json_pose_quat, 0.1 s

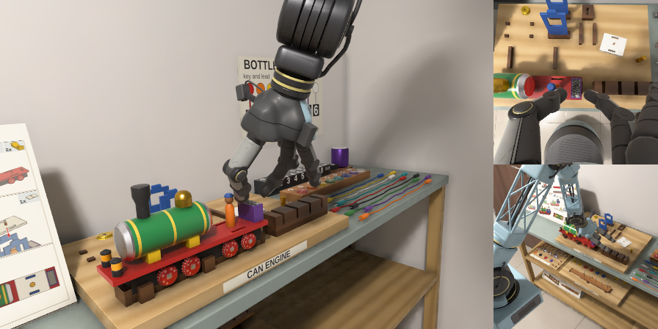R 671 70 133, 44 7 -89, 9 -100 -3, 30, tips 0 -28 176, 30 125 157, 0 26 178, -30 123 158. Camera 229 402 280, 80 -57 -19, -59 -81 -6
{"arm": {"position": [0.671, 0.070, 0.133], "rotation": [0.024, -0.972, -0.041, -0.229], "gripper": 0.030, "thumb": [0.000, -0.028, 0.176], "index": [0.030, 0.125, 0.157], "middle": [0.000, 0.026, 0.178], "ring": [-0.030, 0.123, 0.158]}}

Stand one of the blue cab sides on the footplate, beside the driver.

{"arm": {"position": [0.673, 0.070, 0.132], "rotation": [0.024, -0.972, -0.041, -0.228], "index": [0.030, 0.124, 0.157], "ring": [-0.030, 0.124, 0.157]}}
